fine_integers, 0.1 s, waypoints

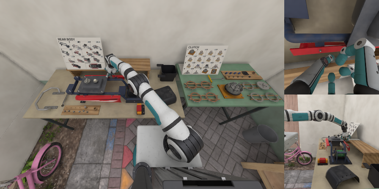R 741 503 185, 29 24 -93, 71 60 38, 20, tips 0 0 147, 26 -8 108, 15 22 108, -16 22 108, -26 -8 109. Base. Head 0 57. Camera 14 190 906, 54 0 -84, 0 -100 0
74096,50337,18535,12327,26627,5180,2020,0,-42,14677,2557,-814,10791,1535,2199,10845,-1599,2184,10835,-2622,-848,10862,0,0,0,12,9957

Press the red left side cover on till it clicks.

74154,50271,17100,12318,26613,5194,2127,0,-44,14676,2536,-817,10797,1537,2213,10837,-1602,2120,10905,-2611,-832,10869,19,5,0,-64,10001
